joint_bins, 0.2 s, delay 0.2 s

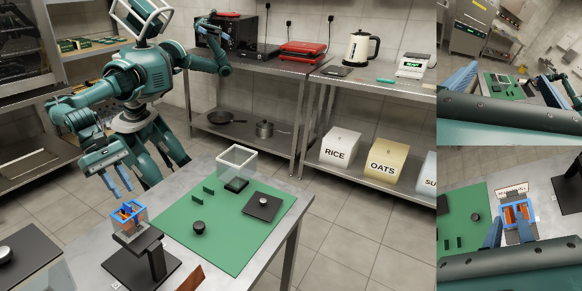R joints 107 94 -91 67 -90 66 -12, 420 -732 260, 60 -19 -78, -29 -96 0, 26. L joints 63 37 -3 143 73 -84 -128, 353 120 497, 69 -72 -7, -67 -68 30, 110. Torso joints 337. Base. Camera 868 -1193 738, -32 80 -51, 93 36 -2

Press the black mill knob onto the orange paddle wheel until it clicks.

117 130 124 162 112 115 169 153 128 128 128 128 128 128 128 255 128 128 128 128
